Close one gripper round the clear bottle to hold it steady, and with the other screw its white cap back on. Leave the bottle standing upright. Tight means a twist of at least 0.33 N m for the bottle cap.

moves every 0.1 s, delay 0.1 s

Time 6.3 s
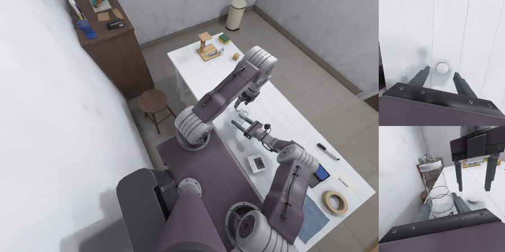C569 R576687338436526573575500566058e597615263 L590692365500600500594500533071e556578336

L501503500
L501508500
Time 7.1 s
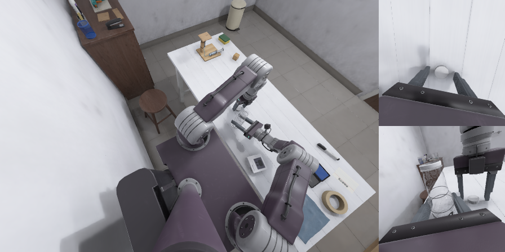C569 R576687338436526573575500566058e597615263 L591703365499600500595501532071e558586337

L500502499500500499460
L499500499500500500460
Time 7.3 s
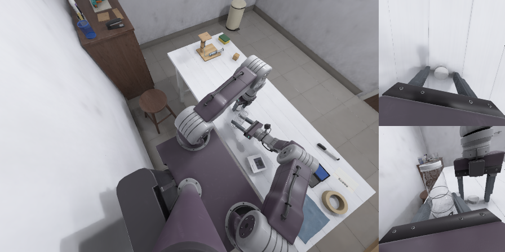C569 R576687338436526573575500566058e597615263 L591704365500600500595500532066e558588337

L499499499500500500460
L500499499500500500490
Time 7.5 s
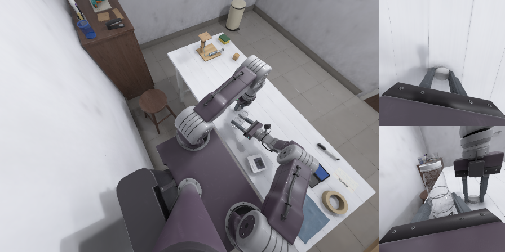C569 R576687338436526573575500566058e597615263 L591704365500600500595500532040e558588338

L500499499501500500490
L500498499501500500490
L500490499500499500500
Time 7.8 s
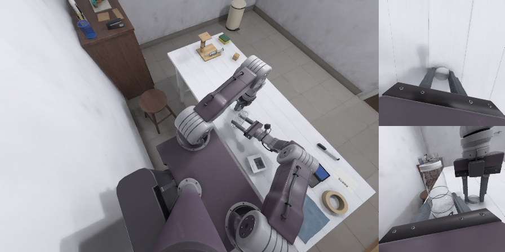C569 R576687338436526573575500566058e597615263 L591704365500600500595500532040e558588337

L499479499500497500500
L498461497500490500500
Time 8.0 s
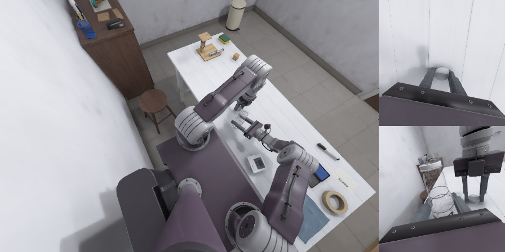C569 R576687338436526573575500566058e597615263 L591702365500600500594500533040e558586337

L498445494500481500500
L497434488499468500500
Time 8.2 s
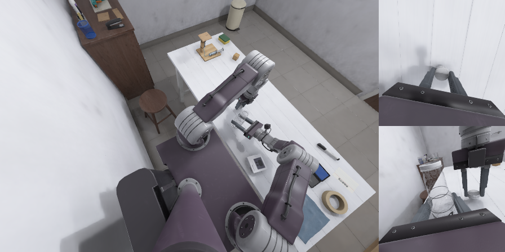C569 R576687338436526573575500566058e597615263 L590695365501600501592499539040e557580336

L495429483499457501500
L492430475499450501500
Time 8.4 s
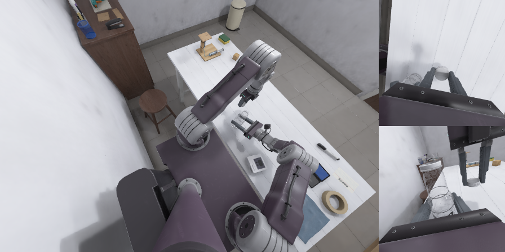C569 R576687338436526573575500566058e597615263 L590681363501600501581499558040e554569332

L490434468499448501500
L487442459499452501500
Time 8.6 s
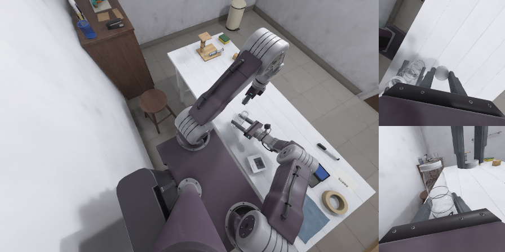C569 R576687338436526573575500566058e597615263 L589666358501600501555499584040e549558327

L485454452499458501500
L485477452499470501500
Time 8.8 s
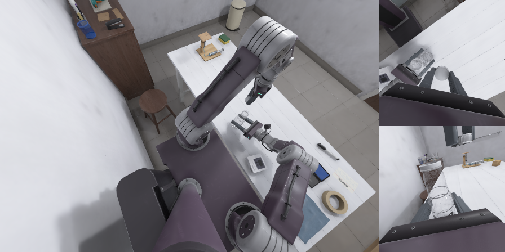C569 R576687339436526573575500566058e597615263 L586653350501600501522499598040e543548319

L487498459498482501500
L492510475498491501500
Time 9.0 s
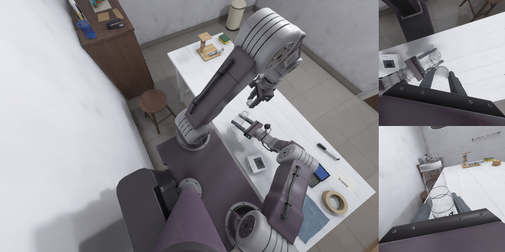C569 R576686339436526573575500566058e597615263 L583647340500600501498499600040e538542312

L497513489
L499509496
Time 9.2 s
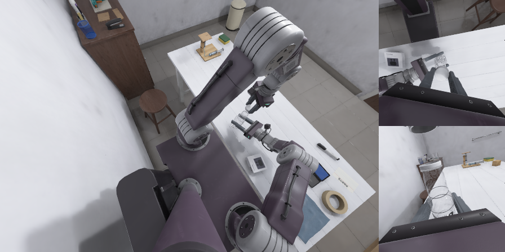C569 R576687339436526573575500566058e597615263 L581649334500600500490500600040e538541310

R500500499
hold
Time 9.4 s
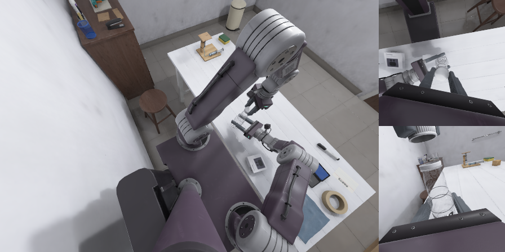C569 R576687338436526573575500566058e597615263 L581652333499600500490500599040e539542310

hold
hold
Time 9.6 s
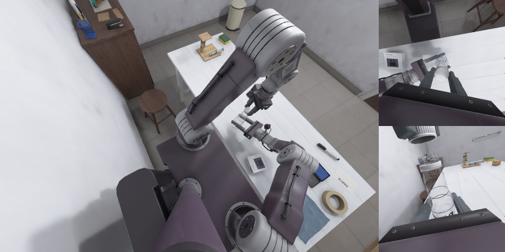C569 R576687338436526573575500566058e597615263 L581652333499600500490500599040e539542310

L500501499501500499500
L500503499
